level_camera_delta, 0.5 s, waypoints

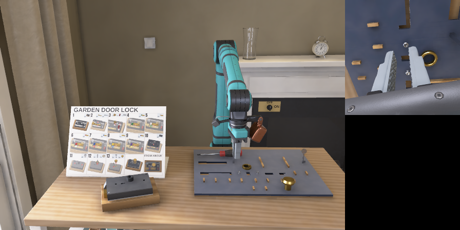R 239 576 1155, -1 100 0, -9 0 100, 20. Camera 681, -1 33 94, 100 3 0

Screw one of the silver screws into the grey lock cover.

R519547504500499499500
